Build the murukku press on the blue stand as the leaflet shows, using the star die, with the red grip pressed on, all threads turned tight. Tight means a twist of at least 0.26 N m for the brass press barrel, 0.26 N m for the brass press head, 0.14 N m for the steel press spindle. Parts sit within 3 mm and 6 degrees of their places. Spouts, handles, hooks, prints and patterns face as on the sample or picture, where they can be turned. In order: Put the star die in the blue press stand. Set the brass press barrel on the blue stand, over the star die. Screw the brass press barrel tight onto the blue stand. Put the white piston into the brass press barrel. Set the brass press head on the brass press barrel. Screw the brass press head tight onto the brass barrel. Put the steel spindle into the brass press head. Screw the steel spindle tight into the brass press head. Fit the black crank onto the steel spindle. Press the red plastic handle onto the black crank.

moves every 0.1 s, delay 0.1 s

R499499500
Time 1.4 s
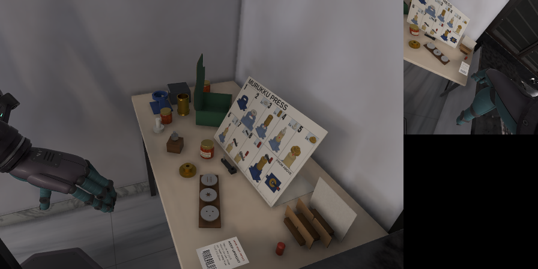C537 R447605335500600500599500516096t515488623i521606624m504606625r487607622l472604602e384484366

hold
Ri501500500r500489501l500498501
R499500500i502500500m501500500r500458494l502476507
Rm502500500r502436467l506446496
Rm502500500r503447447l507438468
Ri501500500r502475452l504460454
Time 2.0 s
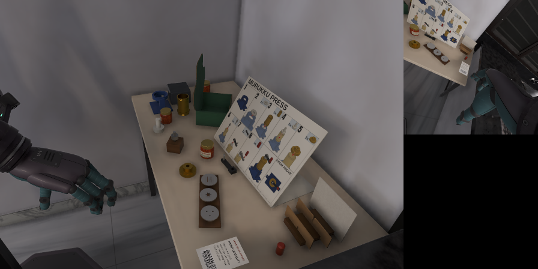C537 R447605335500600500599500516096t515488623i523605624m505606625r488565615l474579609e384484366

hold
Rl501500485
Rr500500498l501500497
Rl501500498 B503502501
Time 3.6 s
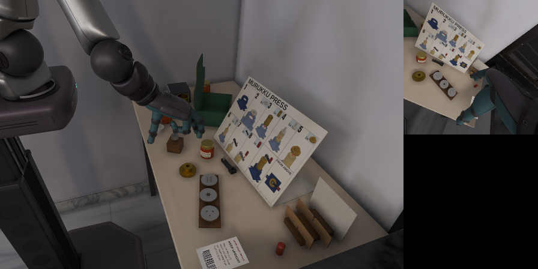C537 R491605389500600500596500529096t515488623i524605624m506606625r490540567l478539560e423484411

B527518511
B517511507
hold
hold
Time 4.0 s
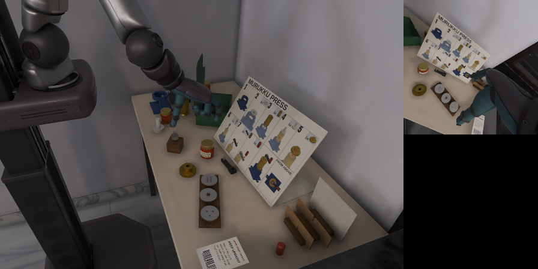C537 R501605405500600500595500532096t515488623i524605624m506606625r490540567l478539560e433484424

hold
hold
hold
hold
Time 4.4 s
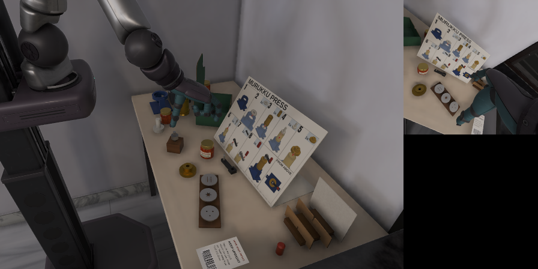C537 R500605403500600500595500532096t515488623i524605624m506606625r490540567l478539560e433484424

hold
hold
R500506499t500505501i500493501m500494500
R502514498t500512501i500485501m500488500
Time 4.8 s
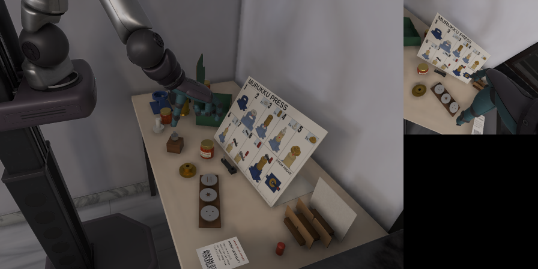C537 R501605404500600500595500532096t515488623i524605624m506606625r490540567l478539560e433484424

R505527497t500512501i500486501m500488500
R507538496t500511500i500496500m500489500
R508549496t500505500i500497500m500495500
R508556496500501500500t500502500i500499500m500499500
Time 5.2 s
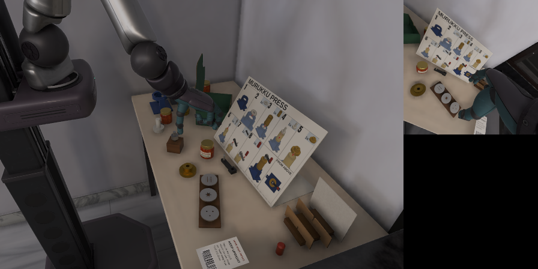C537 R502611404500600500595500533079t515499624i524591626m506595625r490540567l478539560e441487421

R509560498t500510501i500493500m500496500r500501498l501500498
R508561499t500502500i500501500m500499500r500500499l501500499
R508561501500501499500t500509500i500497500m500495500r500500499l500500499
R507561503500502499500t500496500i500502500m501500500r500500501l500500501
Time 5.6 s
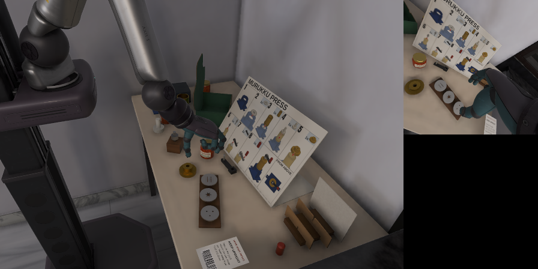C537 R506633402499600500595501532065t515508625i524588626m506589625r490540565l479539559e458500414

R507562504500504499500
R507561505499507499500t500495500m500502500
R506557505499509499500
R506551505499510500500
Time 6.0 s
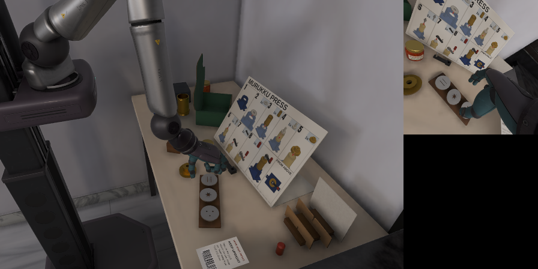C537 R509655404500600501596500528069t515505625i524589626m507589625r490540566l479539560e472519411

R505540503500508500500
R503529501500506500500
R501515500
hold
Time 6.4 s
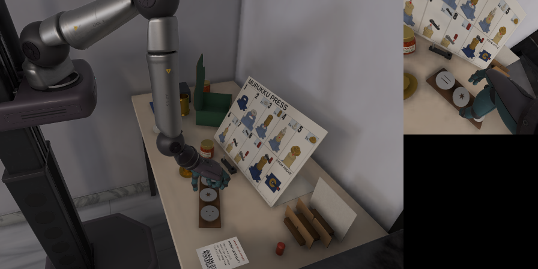C537 R511671405499600500598501518070t515504625i524589626m506590625r490540566l479539560e480533413

hold
R499500500
hold
R499501500
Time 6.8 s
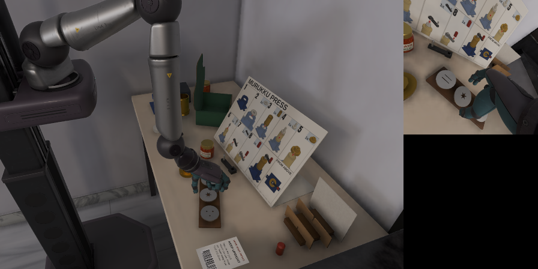C537 R511673405500600500599500517070t515504625i524589626m506590625r490540566l479539560e481535413

R499506500
R499512501500500499500
R499517501
R499517501
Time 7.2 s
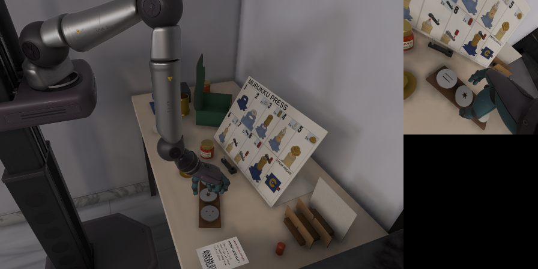C537 R511675405500600500599500517070t515504625i524589626m506590625r490540566l479539560e482537413

R499511500
hold
hold
hold
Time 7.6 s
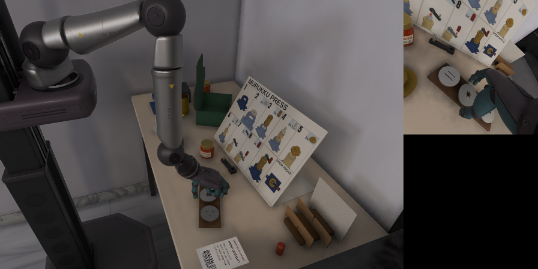C537 R511679405500600500599500517070t515504625i524589626m506590625r490540566l479539560e483542413

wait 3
R499499500
hold
hold
Rt500510500i500490500m500488500
R499500500t500511500
Rt500510500i500490500m500488500
Rt500503500
Rt500501500i500499500m500499500
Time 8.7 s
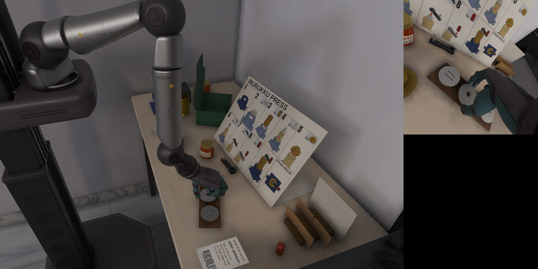C537 R511679405500600500599500517053t515512625i524581626m506580626r490540566l479539560e483542413

Rt500507499i500497499m500497499r500500498l500500498
Rt501514498i499495499m500495498r500500497l501500497
Rt501515498i499494499m500494498
Rt501515498i499492499m500492498r500500497l501501497
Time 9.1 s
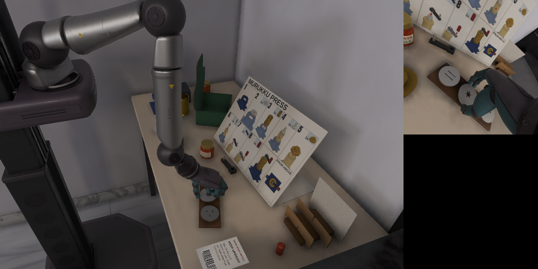C537 R511679405500600500599500517051t515513624i524580625m506579625r490540565l478539558e483542413

Rm500491498r500500497
Rl501500498
Rt500515498r500500497l500500498
hold
R499497500r500501497l500500498
R499488500
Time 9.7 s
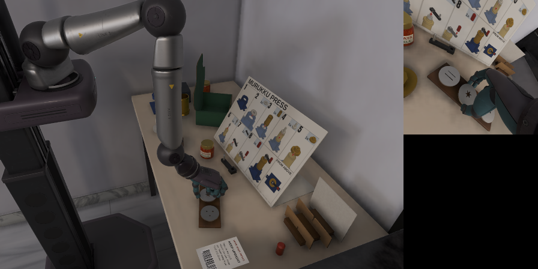C537 R511679405500600500599500517051t515513624i524579625m506578625r490540560l479540554e483542413

R498475502r500501498l500501498
R497459507500498500500
R495447514500496500500
R494441522500494500500r500501499l500501499e476443517
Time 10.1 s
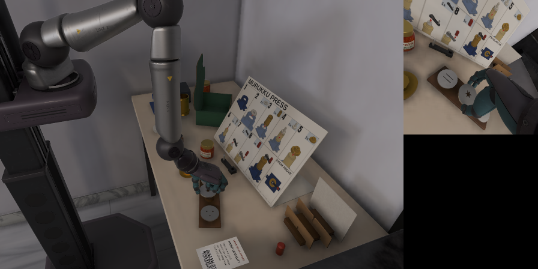C537 R511672406500600500599500517051t515513624i524579625m506578625r490541557l478540552e481535414

R492439528500493500500
R491440533500492500500
R491441536500492500500r499501499
R490444539500492500500
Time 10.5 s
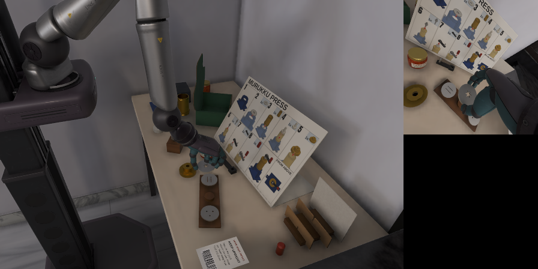C537 R509652414501600500597499525051t515513624i524579625m506578625r490542557l478541551e471514420

R490446542500492500500
R489449544500492500500
R489451547500492501500
R488453549500492501500
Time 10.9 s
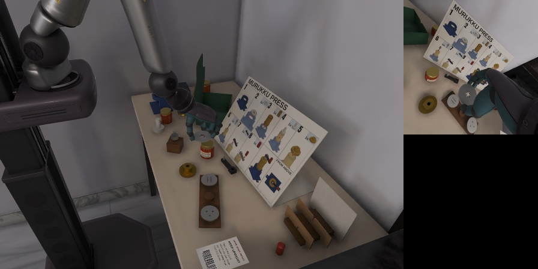C537 R505632429501600500594499534051t515513624i524579625m506578625r490542556l478541551e456497426

R487455550500492500500
R485458552501493500500
R485461554501493500500
R484464556500494500500
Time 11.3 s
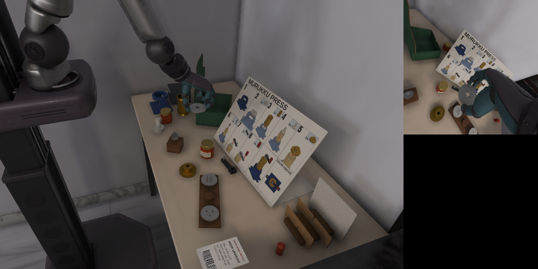C537 R502618444501600499591500542050t515513624i524579625m506578625r490542556l478541551e439486430

R484467558500494500500
R482471560500495500500
R482475560501496500500
R481479561501497500500
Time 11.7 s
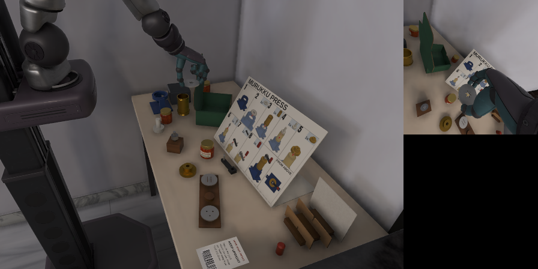C537 R496606464500600499587500549050t515513624i524579625m506578625r490542556l478541551e427481430

R480483563501497500500e496498510
R478489564
R477494564
R476500563500501500500
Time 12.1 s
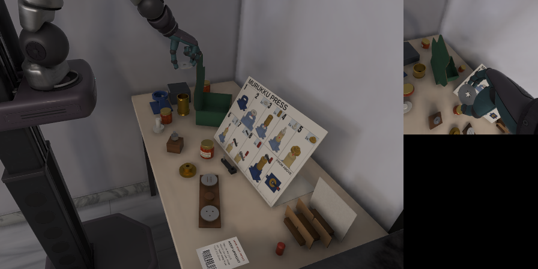C537 R489599489501600500585500552050t515513624i524579625m506578625r490542556l478541551e424480433

R475505563500502500500
R475512561501503500500
R475517559501504500500
R474524556501506500500e529521543
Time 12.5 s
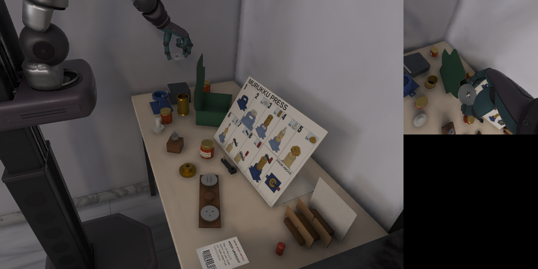C537 R481600511500600499586500551050t515513624i524579625m506578625r490542556l478541551e429483444

R473529554500508500500
R473536550500509500500
R474540547501510500500
R474545542501510500500
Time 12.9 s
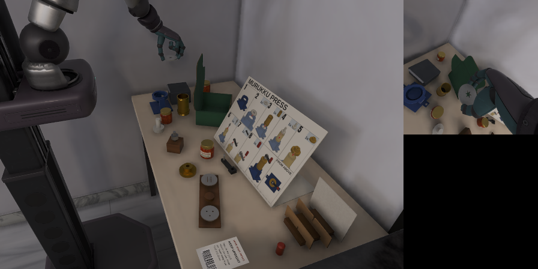C537 R472610531500600499590500543050t515513624i524579625m506578625r490542556l478541551e439491460

R475549538501511500500
R476553534500512500500
R477555530500512500500
R478558525500513500500e499554552
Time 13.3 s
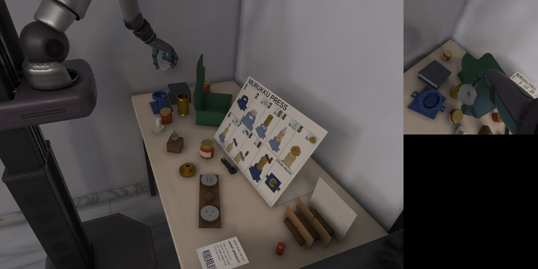C537 R464625544500600500595500533050t515513624i524579625m506578625r490542556l478541551e443505481

R480559521500512499500e497556547
R482558517501511499500
R485555512501510499500
R490544507501507500500
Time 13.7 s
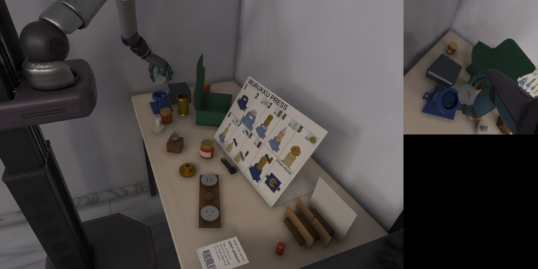C537 R457646554500600499598500518050t515513624i524579625m506578625r490542556l478541551e442524498

R494533503500504500500
R497518501500502500500
hold
hold
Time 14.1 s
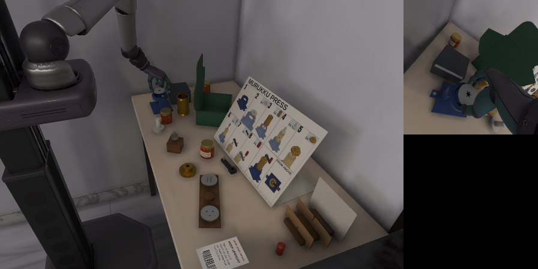C537 R454662557500600499600500510050t515513624i524579625m506578625r490542556l478541551e440536505

hold
hold
hold
R499498498
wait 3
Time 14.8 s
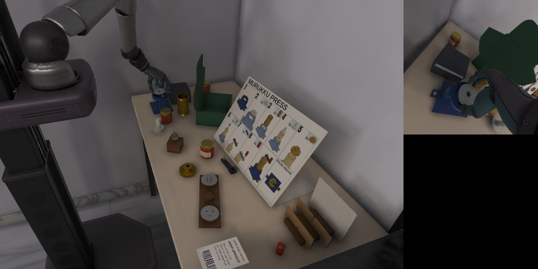C537 R453662557500600500600500509050t515513624i524579625m506578625r490542556l478541551e440536505

R500500499
R500501500
R500504500
R500506499
R499505499
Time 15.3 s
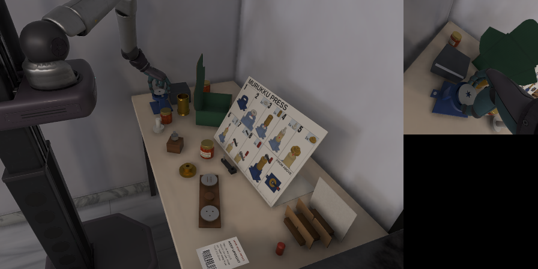C537 R454663557500600499600500509050t515513624i524579625m506578625r490542556l478541551e440537505

hold
hold
hold
R500499499501499500500t501511499i499494500m500494499
Rt500504500i500498500m500498500
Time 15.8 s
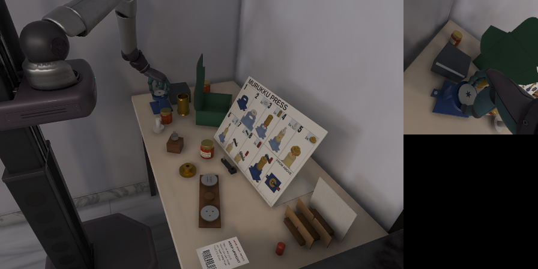C537 R453664557500600500600500509051t515513624i524579625m506578625r490542556l478541551e440538506

R500498498t500499500i500501500m500501500
R499497498t500497500i500503500m500503500
Rt500495500i500505500m500505500
Rt500494500i500506500m500508500r500500503l500499501
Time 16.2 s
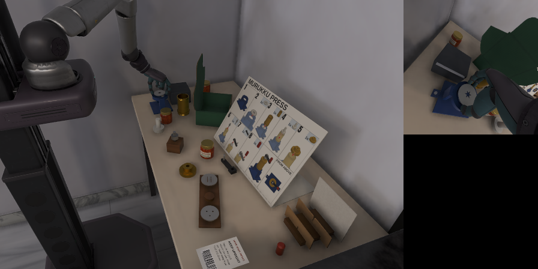C537 R454664557500600500599500510054t515511624i524581625m506580625r490542556l478541551e440538506

Rt500496500m500506500r500499504l501498505
Rt500499500m500503500r500498507l500499504
Rr500500504l501499503
R500497499t500498500i500503500m500503500r500500504l500500502
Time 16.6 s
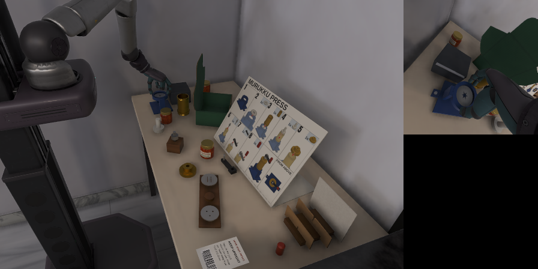C537 R454664557500600500599500510065t515506624i524587625m506587625r490541561l478540555e440538506

R500488499500501500500t500497500r500500502
R501477498500502500500r500500502l500500502e504486492
R505465496500508500500r500500502
R510461494500515500500l501500502
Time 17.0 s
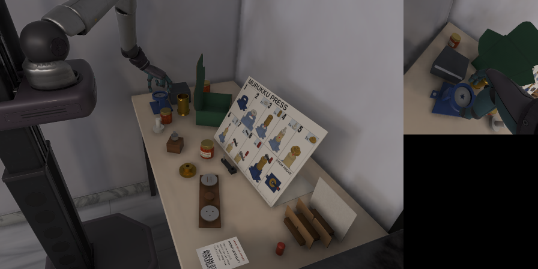C537 R454659557500600500600500509070t515504624i524589625m506590625r490541564l478540557e440535504

R512467493500523500500r500499501
R511479492500529500500r500499501
R510489492500532501500l500500501
R511495491500533501500e507514503
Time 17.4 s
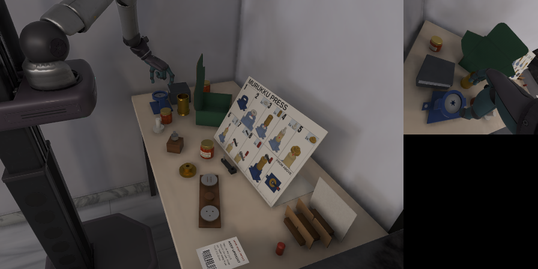C537 R458649555500600501598500480071t515504624i524589625m506590625r490540566l479540559e441529501

R516497489500533500500e510516502
R522500487499533500500
R530503484499532500500
R536507482500532500500
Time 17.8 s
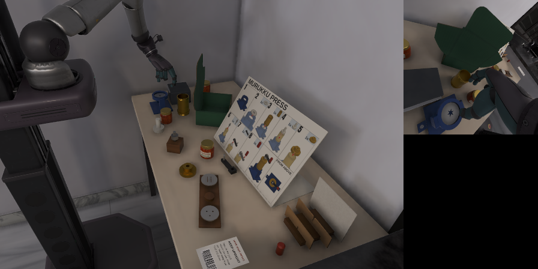C537 R464648551500600500582500443071t515504624i524589625m506590625r490540566l478539559e444534501

R541511481500530500500
R542514481500528500500
R535514484500521500500
R525513488500514500500e514523496
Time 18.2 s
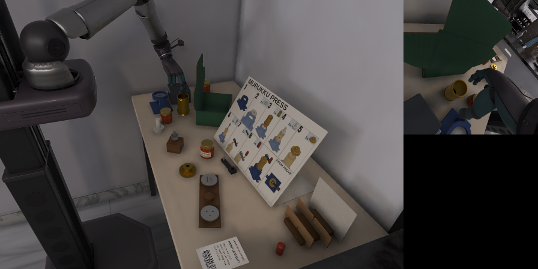C537 R478653545500600500557500418071t515504624i524589625m506590625r490540566l478539559e451542500

R513508493500507500500
hold
R501500498
hold
